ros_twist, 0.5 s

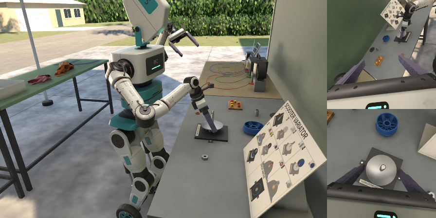R 505 -57 58, 39 21 -90, 46 -89 -1, 126. L 219 348 374, 77 -29 -56, -56 -73 -39, 128. Base. Camera 781 -1136 625, -43 81 -40, 89 45 -3

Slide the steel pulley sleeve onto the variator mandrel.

right_twist: {linear: {x: 0.000, y: -0.006, z: 0.145}, angular: {x: -0.01, y: 0.03, z: -0.21}}
right_gripper: {position: 0.126}
left_twist: {linear: {x: 0.152, y: 0.011, z: -0.065}, angular: {x: -0.09, y: 0.22, z: 0.19}}
left_gripper: {position: 0.082}
cmd_vel: {linear: {x: 0.000, y: 0.000}, angular: {z: 0.000}}
